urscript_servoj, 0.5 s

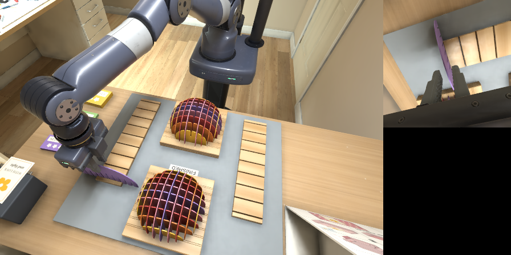R joints 17 71 22 0 86 73, 702 -196 965, 0 0 -100, -100 0 0, 20. Torso joints 542. Base. Camera 879 85 1441, -59 -14 -80, -25 97 2
servoj([0.2971, 1.2465, 0.3895, 0.0005, 1.5017, 1.2691])
rq_move(209)
set_torso([0.542])
set_base([0.000, 0.000, 0.0000])

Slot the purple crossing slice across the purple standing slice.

servoj([0.2975, 1.2519, 0.3904, 0.0003, 1.4965, 1.2687])
rq_move(255)
